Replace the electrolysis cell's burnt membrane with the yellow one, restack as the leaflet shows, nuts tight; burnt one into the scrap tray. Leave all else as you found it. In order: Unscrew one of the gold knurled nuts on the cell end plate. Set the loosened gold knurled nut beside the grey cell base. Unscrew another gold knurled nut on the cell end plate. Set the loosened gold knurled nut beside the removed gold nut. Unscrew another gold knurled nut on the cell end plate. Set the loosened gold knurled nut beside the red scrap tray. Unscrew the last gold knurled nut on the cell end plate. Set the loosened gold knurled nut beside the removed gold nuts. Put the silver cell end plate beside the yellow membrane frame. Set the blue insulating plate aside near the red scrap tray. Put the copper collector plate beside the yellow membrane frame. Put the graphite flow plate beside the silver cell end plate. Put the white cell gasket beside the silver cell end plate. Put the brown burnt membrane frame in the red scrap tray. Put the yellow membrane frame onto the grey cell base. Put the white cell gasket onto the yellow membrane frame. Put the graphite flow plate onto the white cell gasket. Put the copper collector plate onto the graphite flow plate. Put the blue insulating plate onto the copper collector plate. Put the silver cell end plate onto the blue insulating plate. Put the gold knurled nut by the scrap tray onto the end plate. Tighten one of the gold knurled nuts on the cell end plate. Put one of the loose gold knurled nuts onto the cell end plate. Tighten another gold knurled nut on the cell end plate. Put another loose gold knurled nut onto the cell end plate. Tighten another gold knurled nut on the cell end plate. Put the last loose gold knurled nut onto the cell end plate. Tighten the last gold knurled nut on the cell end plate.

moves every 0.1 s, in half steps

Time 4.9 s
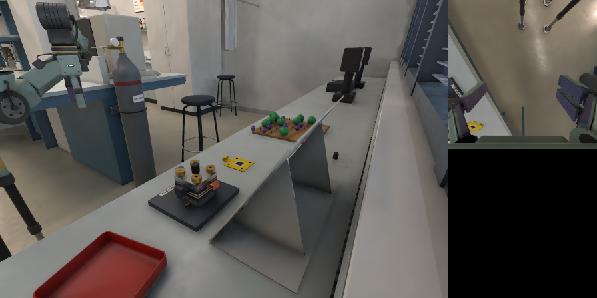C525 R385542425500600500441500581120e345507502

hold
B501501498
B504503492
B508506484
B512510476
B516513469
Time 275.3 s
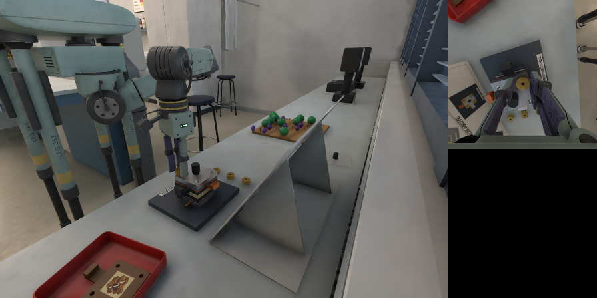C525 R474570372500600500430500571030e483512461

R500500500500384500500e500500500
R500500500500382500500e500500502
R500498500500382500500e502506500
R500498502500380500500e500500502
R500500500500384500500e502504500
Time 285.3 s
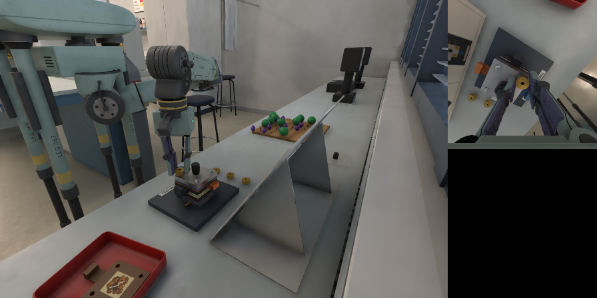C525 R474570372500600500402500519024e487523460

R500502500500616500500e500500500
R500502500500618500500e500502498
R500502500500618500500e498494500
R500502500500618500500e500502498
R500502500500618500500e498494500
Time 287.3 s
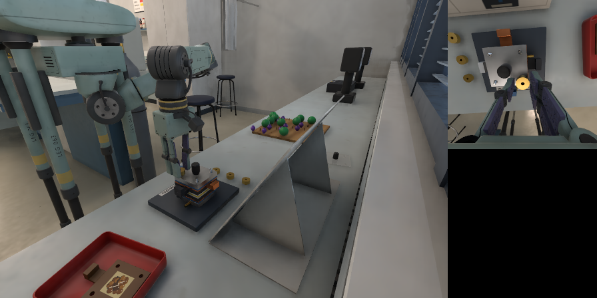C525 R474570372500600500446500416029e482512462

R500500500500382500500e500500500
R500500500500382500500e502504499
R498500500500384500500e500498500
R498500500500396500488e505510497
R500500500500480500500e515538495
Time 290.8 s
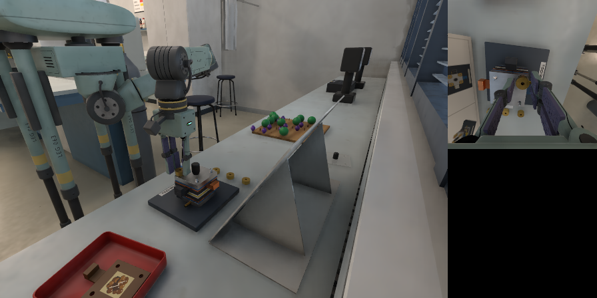C525 R474570372500600500407500537030e482512462

R500500502500386500500e502504500
R500500500500386500500e502504500
R500500500500386500500e498496500
R500500500500384500500e498494501
R500500502500384500500e502506500
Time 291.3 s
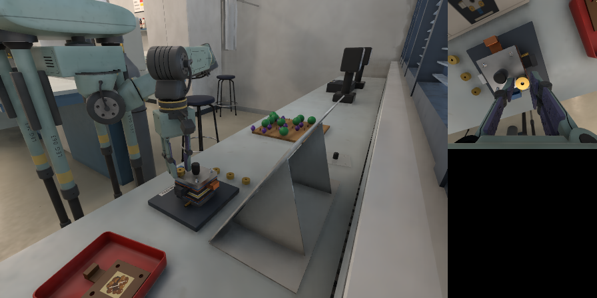C525 R474570372500600500424500435030e482512462

R500500500500384500500e500498500
R500500500500384500500e500502498
R500500500500386500500e500502500
R500500500500388500500e500500500
R500500500500400500488e496490499
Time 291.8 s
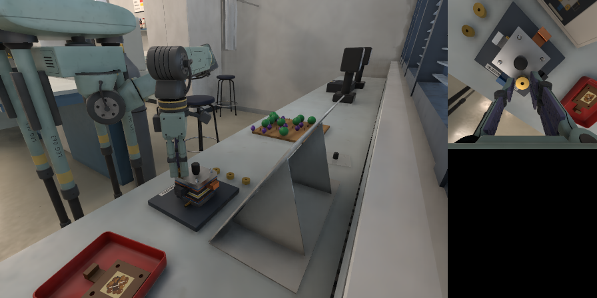C525 R474570372500600500522500402030e483512462

R500500500500482500500
R500500500500568500500
R500500500500608500500
R500500500500614500500
R500500500500614500500e519554490
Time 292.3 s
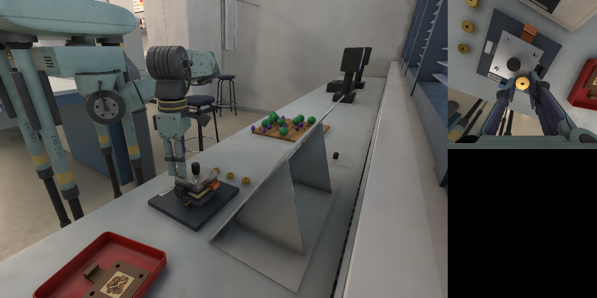C525 R474570372500600500472500404024e485520461

R500500500500614500490e511532496
R500500500500614500500e502508499
R500500500500614500500e498494500
R500500500500614500500e500500500
R500500500500614500500e500500500
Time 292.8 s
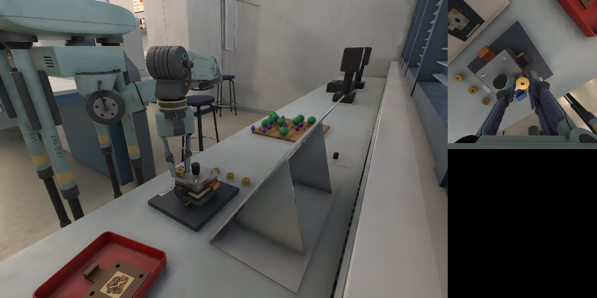C525 R474570372500600500402500480024e487524460

R500500500500614500500e500502498
R500500500500614500500e498494500
R500500500500618500500e500500498
R500500500500612500500e500502498
R500500500500484500500e500500500
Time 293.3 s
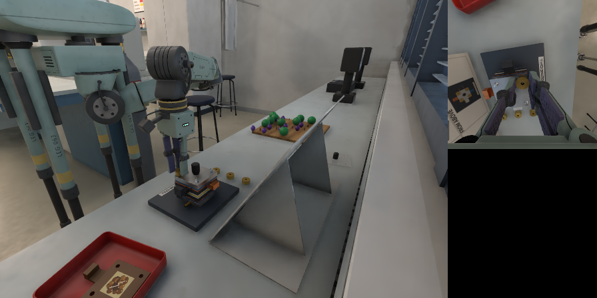C525 R474570372500600500435500576024e487524460

hold
hold
hold
hold
R500500500500524500500
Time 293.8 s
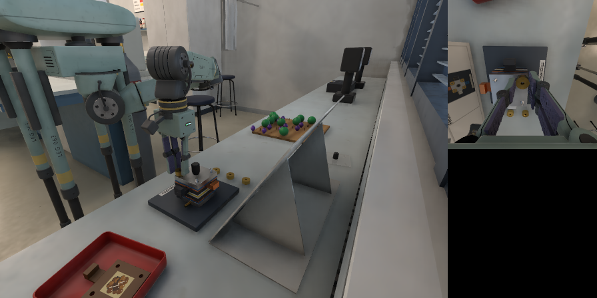C525 R474570372500600500417500556024e487524460

R500500500500546500500
R500500500500536500500
R500500500500514500500
hold
hold
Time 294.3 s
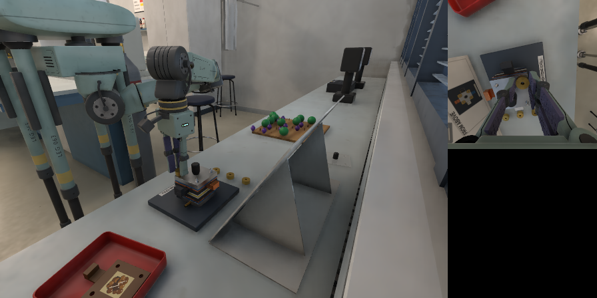C525 R474570372500600500431500573024e488526459

R500500500500502500510
R500500500500502500507
hold
hold
R500492500e496484501
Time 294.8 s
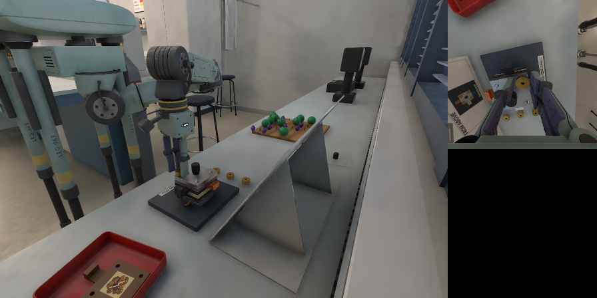C525 R474570372500600500432500573031e488526459

R500478500e488458506
R503466503e484450508
R507462506
R527470523500502500500
R556486548500504500500
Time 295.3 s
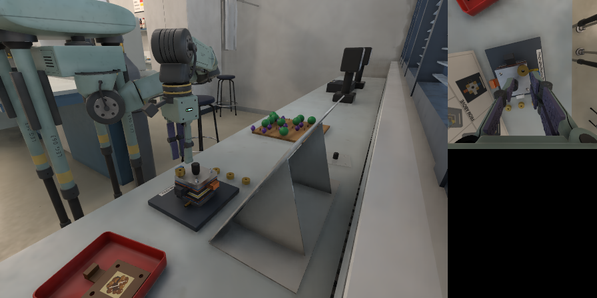C525 R478562375500600500433500574031e484518463

R579500568500506500503e470512567
R591508577500506500500e461502571
R596528582500506500505e457500568
R591560577500506500500e468524556
R575582565500506498500
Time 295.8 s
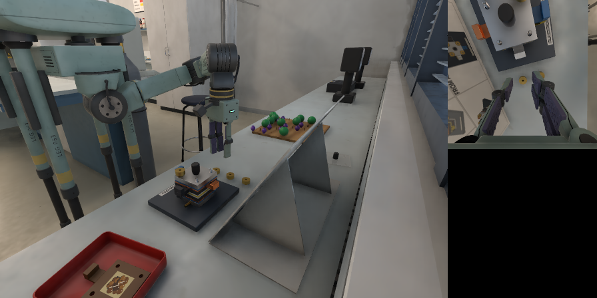C525 R502571396499600499437500578036e475522480

R544590539
R523578518
R507552504
R500530500
R498514500
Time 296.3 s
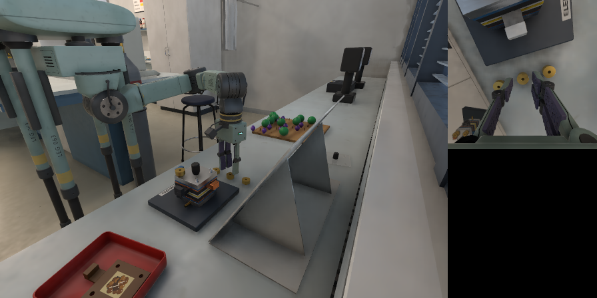C525 R507587400500600499438500578036e474532485

hold
hold
hold
R500510500
R500522500
R500526500
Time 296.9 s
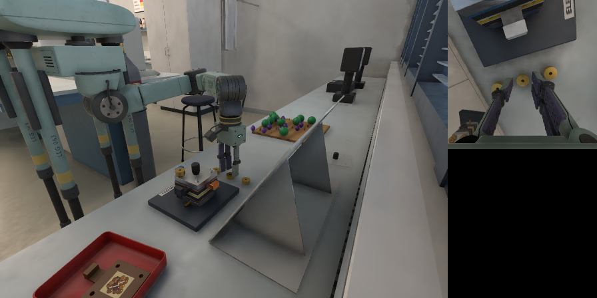C525 R507589400500600500438501578036e474533485

R500522500
R500514500
hold
hold
R500500500500500500482
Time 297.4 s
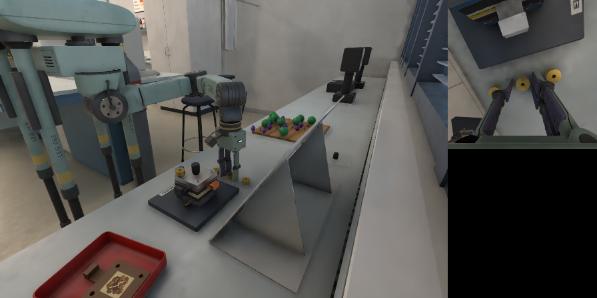C525 R507592400500600499438501578036e474534485

hold
hold
hold
hold
hold
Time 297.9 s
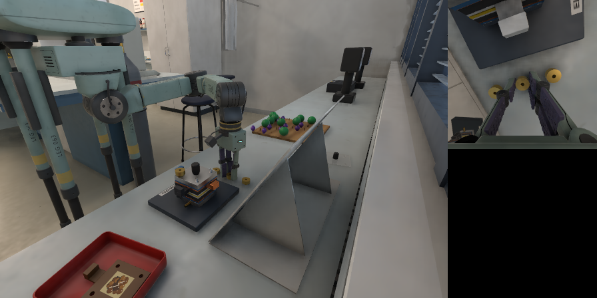C525 R507592400500600499438501578024e474534485

hold
R500500500500500500492
hold
hold
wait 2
R500486500
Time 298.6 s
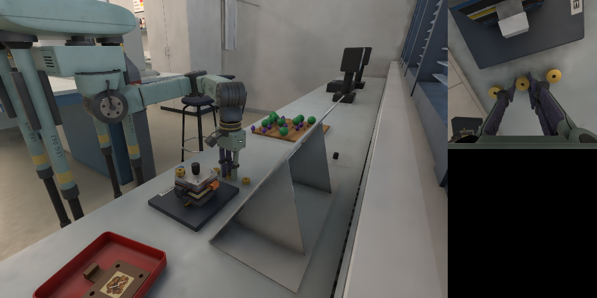C525 R507592400500600499438501578024e474534485

R499468498
R494436490500502500500
R486406474
R469394441502506500500
R455404413502508500500
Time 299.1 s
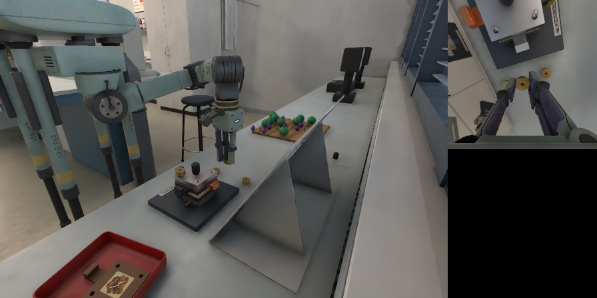C525 R503573394500600500440501580024e476524479

R448436406500508502500
R451466412500508502500
R468492443500506500500
R484504472
R494512490
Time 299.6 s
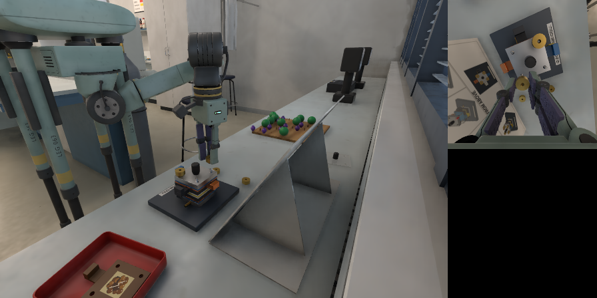C525 R493564375500600500444500583024e483517464

R499518498
R500516500
R502508500
hold
R500500500
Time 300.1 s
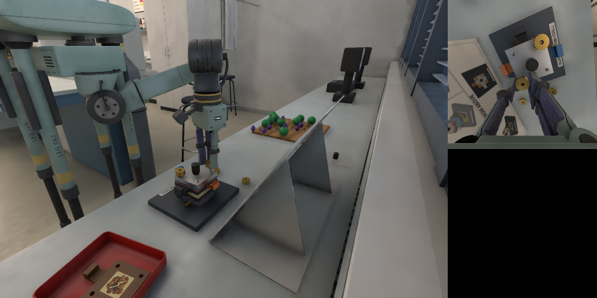C525 R493567375500600500444500583024e484518464

hold
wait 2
R500504500
R500508500
R500510500
R500510502
